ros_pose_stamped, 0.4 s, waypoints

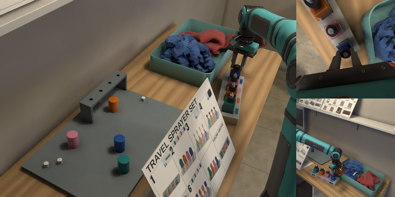R 496 -518 110, 0 4 -100, 100 10 1, 28. Base. Camera 78 595 824, 49 -61 -63, -75 -66 5
pose: {position: {x: 0.4956, y: -0.5175, z: 0.1105}, orientation: {x: -0.672, y: -0.740, z: -0.015, w: 0.012}}
gripper: {position: 0.0277}
base: {forward: 0.0000, left: 0.0000, turn_left: 0.000}

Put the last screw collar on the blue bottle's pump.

pose: {position: {x: 0.4957, y: -0.5176, z: 0.1097}, orientation: {x: -0.799, y: -0.600, z: 0.037, w: -0.006}}
gripper: {position: 0.0221}
base: {forward: -0.0004, left: 0.0000, turn_left: 0.000}
